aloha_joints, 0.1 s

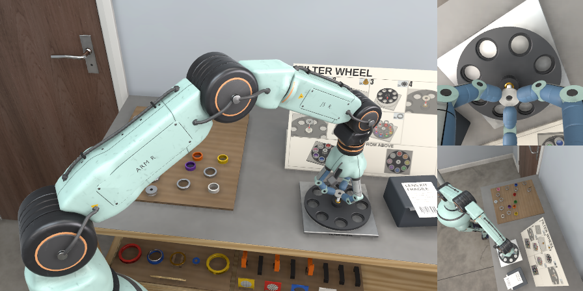R joints 62 51 66 7 60 -94, 281 -567 56, -1 0 -100, 88 47 0, 22, tips 0 -20 132, 16 9 132, -16 9 133. Torso joints 281. Base. Camera -483 -313 829, 78 5 -63, 5 -100 -2
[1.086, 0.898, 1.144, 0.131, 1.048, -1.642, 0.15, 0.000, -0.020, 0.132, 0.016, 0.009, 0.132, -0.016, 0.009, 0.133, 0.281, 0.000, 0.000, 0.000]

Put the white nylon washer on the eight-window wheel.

[1.086, 0.899, 1.153, 0.131, 1.039, -1.643, 0.05, 0.000, -0.018, 0.131, 0.013, 0.007, 0.131, -0.013, 0.007, 0.131, 0.281, 0.000, 0.000, 0.000]
